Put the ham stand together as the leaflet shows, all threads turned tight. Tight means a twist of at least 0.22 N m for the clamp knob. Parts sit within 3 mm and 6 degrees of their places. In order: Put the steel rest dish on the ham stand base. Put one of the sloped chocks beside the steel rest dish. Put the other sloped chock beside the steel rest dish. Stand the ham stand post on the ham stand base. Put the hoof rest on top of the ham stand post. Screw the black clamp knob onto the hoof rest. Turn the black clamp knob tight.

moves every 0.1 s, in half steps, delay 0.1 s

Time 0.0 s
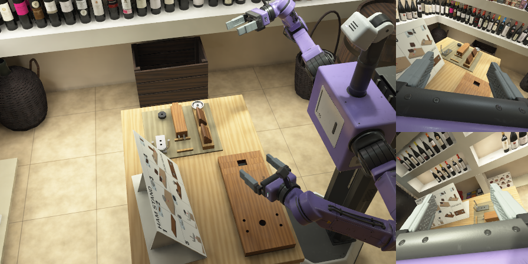C547 R528712574411519459467533588094e608760649 L539744439445519582583499556094e649757384

hold
B500500505
B500500516
B500500533
R500500496 L502500496 B500500549
B500500561
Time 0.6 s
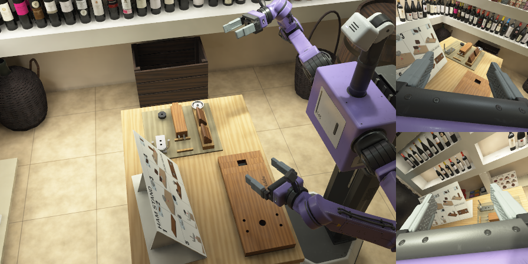C547 R525712567413518454461533586094e602760647 L544744433440519578579499561094e655757384

B500500568
B500500571
R500500500 L502500499 B500500570
B500500565
L500500500 B500500555
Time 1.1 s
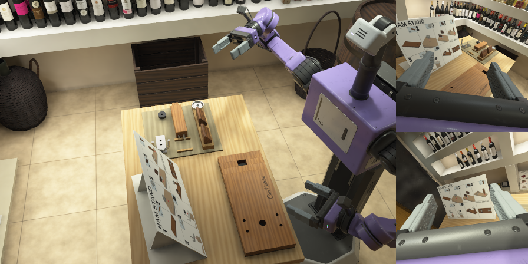C547 R517712534427519434441533574094e573760632 L570744409423519561562499579094e688757390

B500500542
R499500503 B500500526
L498500504 B500500511
R499500505 L496500505
hold
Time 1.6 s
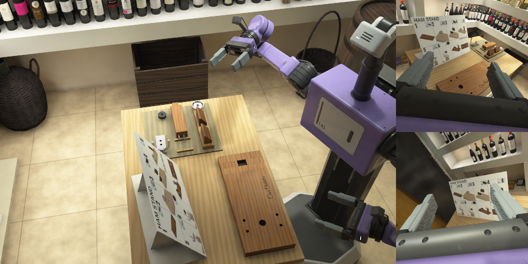C547 R516712519435519426433533567094e558759620 L583744400417519552553499585094e705757396

hold
hold
R500502500
R494514510502508496500
R488532523506518490500
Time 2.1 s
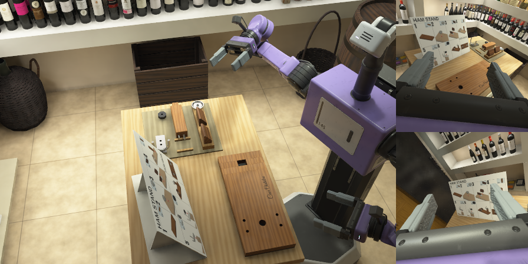C547 R516712520435519426433533567094e559760621 L582744401417519552553499585094e705757396

R478560542511534480500
R472584560515546473500
R466602573519556468500
R465610580519562466500
R466614584520564463500
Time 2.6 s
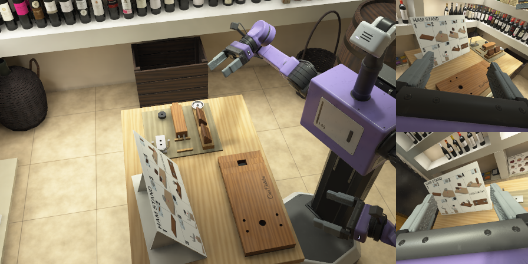C547 R511727530422535448460535585094e560762622 L582744401417519552553499585094e705757396

R468614585520566463500
R468616585519566461500
R471616586518566460500
R472618588513566458500
R472620588508568458474
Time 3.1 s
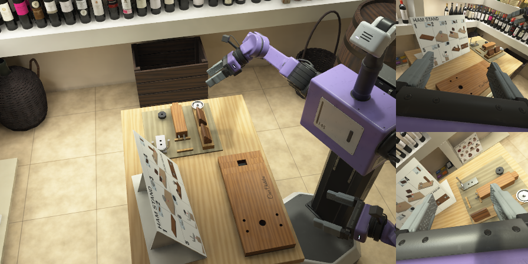C547 R505750547421561491510527596094e560762622 L582744401417519552553499585094e705757396

R475622588500568456500
R476624587496570456500
R477624585490572455500
R479624584486572455500
R480624581484572456500
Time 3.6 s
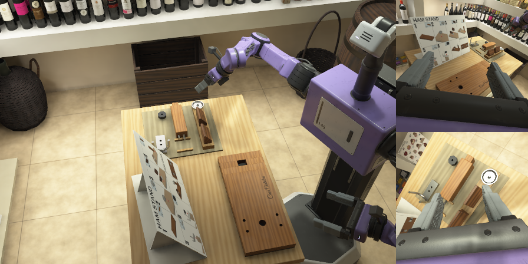C547 R499775565448582522561518577068e561763622 L582744401417519552553499585094e705757396

R480624578483570459500
R483618570485562462500
R486608559488552468500
R491586540491536477500
R494562522495522487500
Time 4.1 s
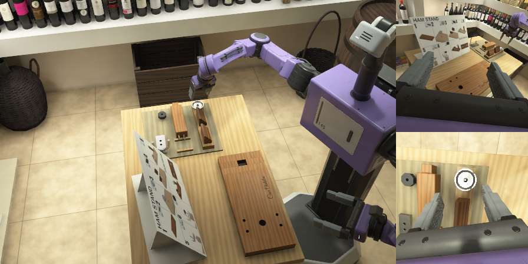C547 R496800580485595528591503541068e562764623 L582744401417519552553499585094e705757396

R498534508
hold
hold
hold
hold
R499516505
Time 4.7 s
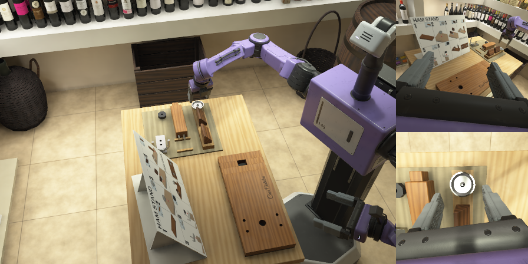C547 R495806581490596527594500535068e562764623 L582744401417519552553499585094e705757396

R497534511
R496558516
R493568520
R495566519
R495552515
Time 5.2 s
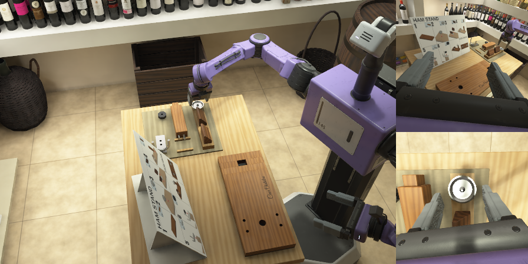C547 R495813584490596527594500535068e563765623 L582744401417519552553499585094e705757396

R498532508
hold
hold
R500500500501500502460
R500500500501500502460
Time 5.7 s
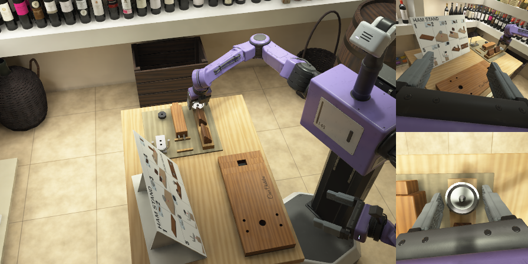C547 R494820585490596527594500535068e564766624 L582744401417519552553499585094e705757396

R500500500500500500460
R500500500500500500490
R500498500500500500490
R500488500500500500490
R500474500
R500454500
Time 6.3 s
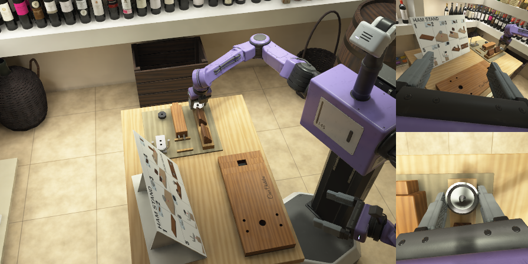C547 R494819586490596528594500535055e564766624 L582744401417519552553499585094e705757396

R500442500
R500444500
R500456500
R500474500
R500486500
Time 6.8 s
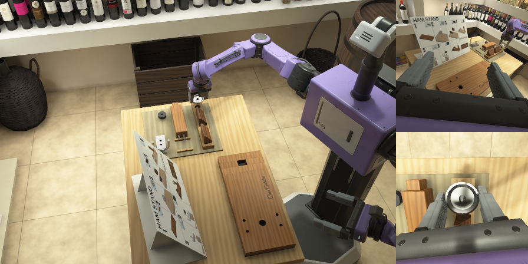C547 R494810586490596527594500535055e564765624 L582744401417519552553499585094e705757396

hold
hold
hold
R500480500
R502456499
R504418491500496500500
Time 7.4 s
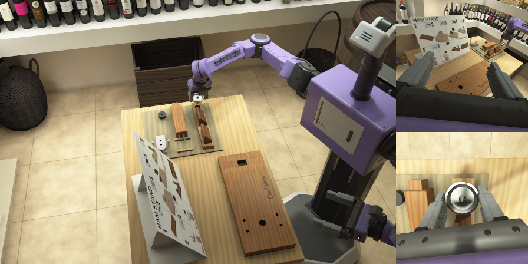C547 R494807586490596528594500535055e564765624 L582744401417519552553499585094e705757396

R509392476500492500500
R522396441500478500500
R534420407500464500500
R545460377500452500500
R550490363500446500500
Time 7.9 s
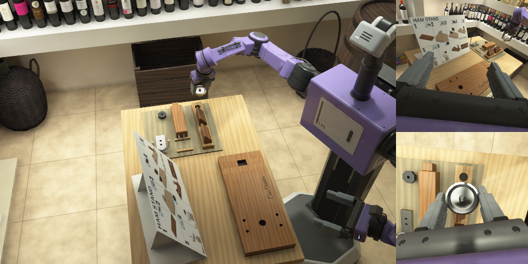C547 R497790576486596526588500547055e560762622 L582744401417519552553499585094e705757396

R553510356500444500500
R555518355500442500500
R556520352500442500500
R558522351499442498500
R558520351499442498500
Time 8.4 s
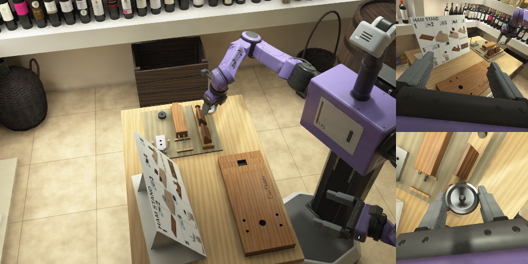C547 R508792547477595519563500578055e551756614 L582744401417519552553499585094e705757396

R558520351497442499500e438472420
R559520353498442501500
R558522351497442499500
R558522351497442499500
R558522351499442498500e449488384
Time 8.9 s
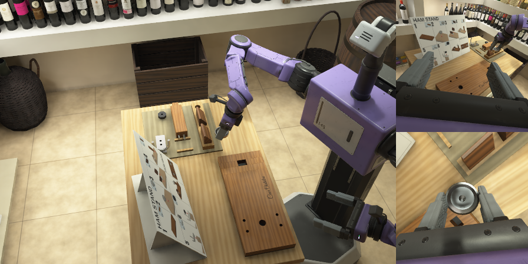C547 R519796517472595509528499596055e538750598 L582744401417519552553499585094e705757396

R558520351500442500500e455496378
R559520350498442501500e464502373
R560520352497442499500e473510373
R560520352497442499500e482516372
R560520352497442499500e491522372
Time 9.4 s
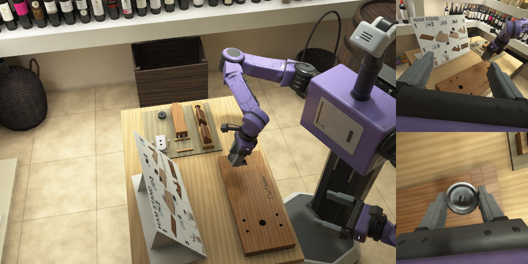C547 R530800487471596497488499599055e529748573 L582744401417519552553499585094e705757396

R560520352498442501500e500526371
R562520351498442501500e509530372
R562520351500442500500e518538374
R561520354499442498500
R559522358497444499500
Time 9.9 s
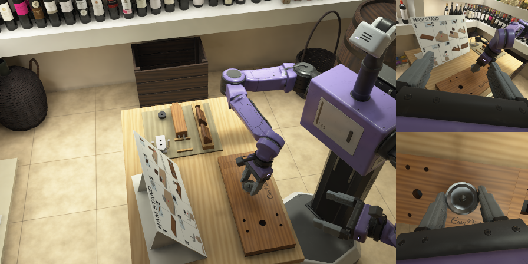C547 R542805457475596487449498586055e529753546 L582744401417519552553499585094e705757396

R552526373497450499500e537538400
R545532393498458501500e539540415
R532534424498470501500
R520532454498480501500
R508522477
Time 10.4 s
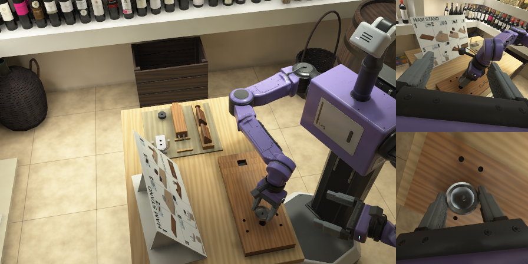C547 R552811434480596480426499567055e536761526 L582744401417519552553498585094e705757396

R502512492
R501504497
hold
hold
hold
R501500502
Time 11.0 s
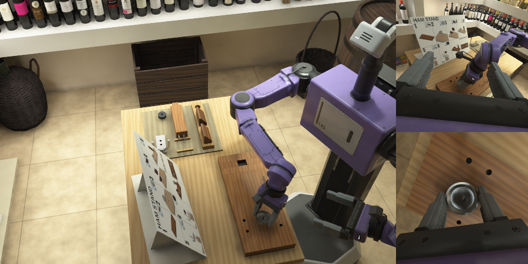C547 R552813432481596479424499565055e537763524 L582744401417519552553499585094e705757396

R501506502498500501500
R501510502496500500500
R499512503
R499512503
R499514503498498501500
R500514500
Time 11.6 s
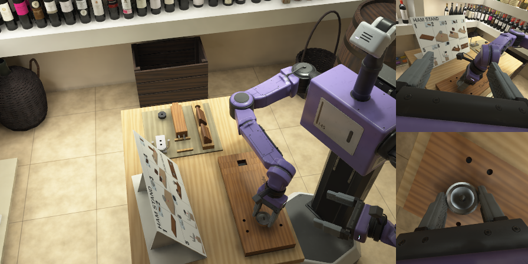C547 R552815432481595477424500565055e537764525 L582744401417519552553499585094e705757396

R500514500
R500514500
R501514502e502514499
R501514502
R501512502
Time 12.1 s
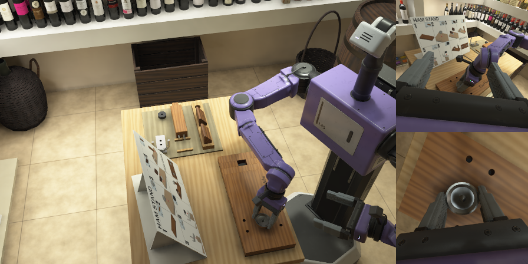C547 R552818432480595476423500564055e537766525 L582744401417519552553499585094e705757396

R500508500
hold
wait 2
R500500500
hold
hold
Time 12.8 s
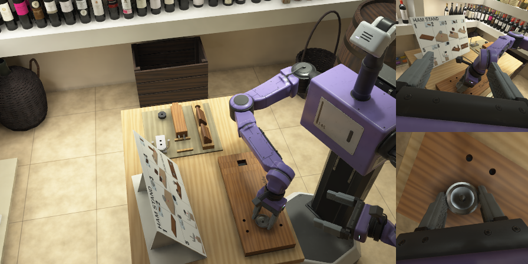C547 R552820432480595477423500564055e537767525 L582744401417519552553499585094e705757396

hold
R500498500
hold
hold
hold
R500500500500500500513
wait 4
R500486500
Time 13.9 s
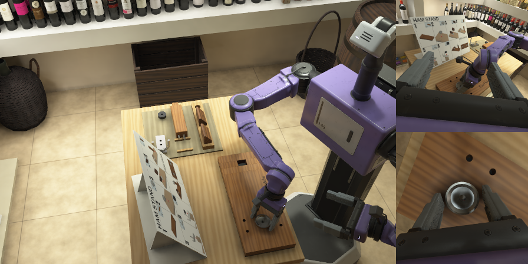C547 R552820432480595477423500564068e537767525 L582744401417519552553499585094e705757396

R501468502
R490448522500504500500
R477436552500510500500e475466544
R459442588500518500500e461466580
R446460619500522500520e457474606
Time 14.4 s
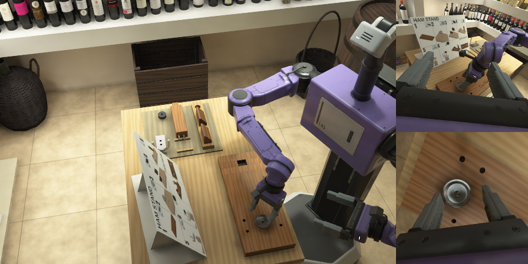C547 R551811437479595477425500566068e535763528 L582744401417519552553499585094e705757396

R436478638500526500500e458482628
R434488646502526499500e467486639
R434490649502528499500e478490642
R434492649502528499500e490490647
R434492649503528501500e501492647
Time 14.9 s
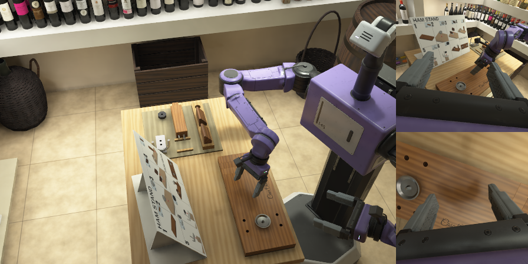C547 R538807464476595480438501579088e528759553 L582744401417519552553499585094e705757396

R435492651503528501500e514496649
R435492651502528499500e528498648
R434492649502528499500e539502644
R434492649502528499500
R435492651502528499500
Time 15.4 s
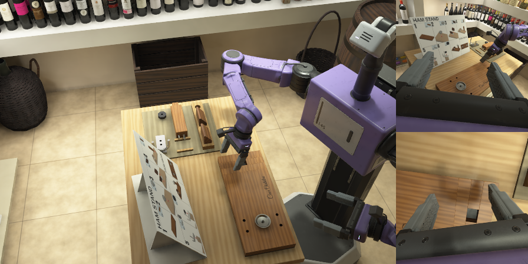C547 R524805495472595485454501589088e531758583 L582744401417519552553499585094e705757396

R435492651502528499500
R435492651503528501500
R437492643503526501500
R441494631503524501500
R453494608502520499500
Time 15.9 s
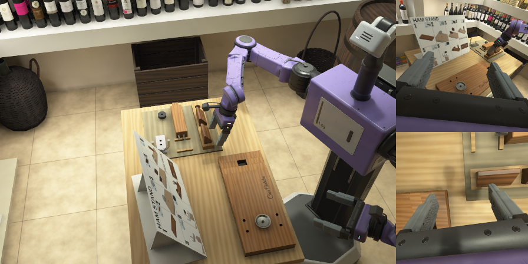C547 R511803524470595491472500596088e545758609 L582744401417519552553499585094e705757396

R465496580500516500500
R480498549500510500500
R489498525
hold
hold
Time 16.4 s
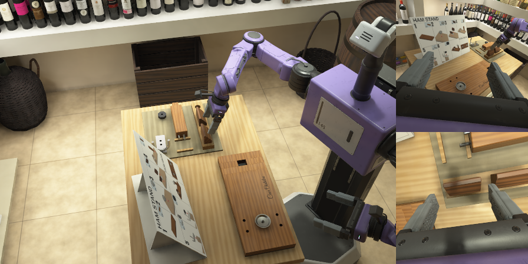C547 R506802537470595494481500598088e555759618 L582744401417519552553499585094e705757396

R500500500
hold
R500506500
R495520499
R487538498
R482556497
R479566496
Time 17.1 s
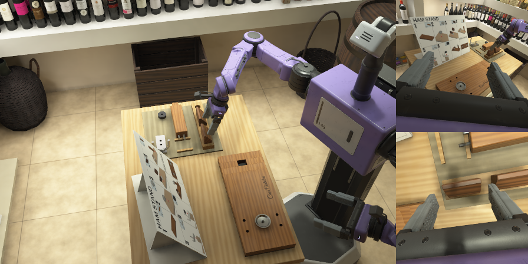C547 R505805537470595494481500598088e555759618 L582744401417519552553499585094e705757396

R482560497
R486546499
R493528500
R497512499
hold
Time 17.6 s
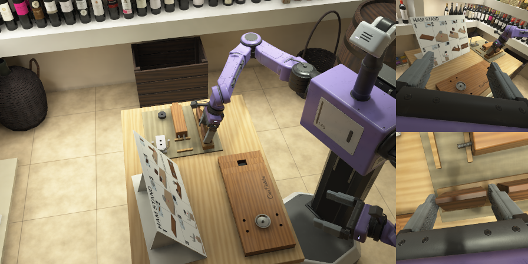C547 R501816537470595494481500598088e553760616 L582744401417519552553499585094e705757396

R500500500500500500460
R500500500500500500460
R501504502502500499490
R500504500500500500490
R500500500500500500490
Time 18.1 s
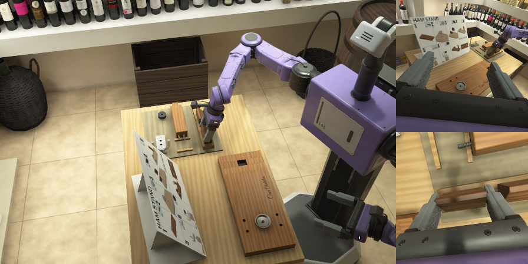C547 R501816537470595494481500598075e553760616 L582744401417519552553499585094e705757396

R500488500
R500472500
R500452500
R500442500
R500448500
R500462500
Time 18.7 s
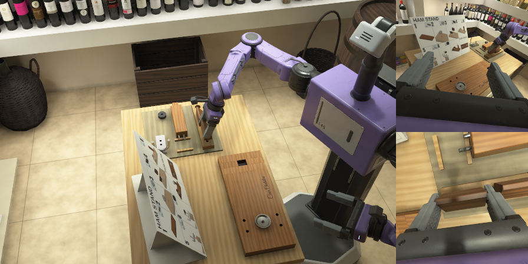C547 R501809537469595494481500598075e553759616 L582744401417519552553499585094e705757396

R500478500
hold
hold
hold
R510500485500514500500
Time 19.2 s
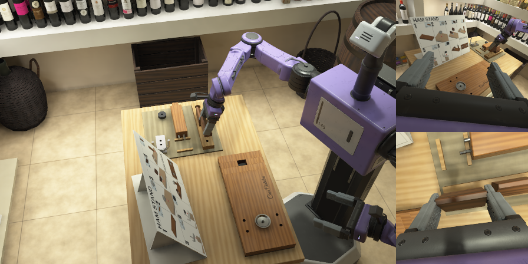C547 R501805537470595494481500598075e553759616 L582744401417519552553499585094e705757396

R522500466500532500500
R543500438502558499500
R559498415502580499500e417492407
R573498398502596499500e407488378
R578498391500604500500e411476357
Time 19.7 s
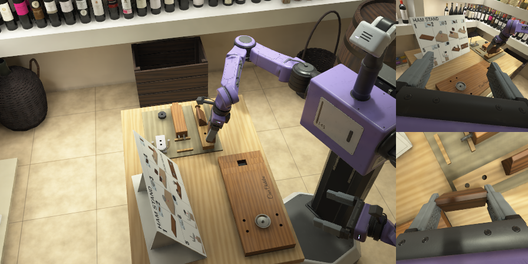C547 R508805527470595505514499599075e545758608 L582744401417519552553499585094e705757396

R580498387501606502500e423464341
R581496389501608502500
R583496388501608502500
R585496387499610503500
R586496386499610503500e498436349
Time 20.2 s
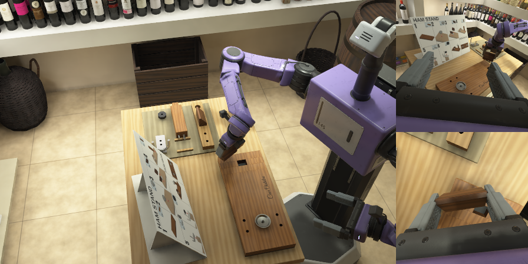C547 R525805504481595525578499563075e530750577 L582744401417519552553499585094e705757396

R588496385498610501500e511448355
R587498383498608501500e522458365
R588498380497608499500e529466375
R587498378497608499500e535472385
R588498376497608499500e539482395
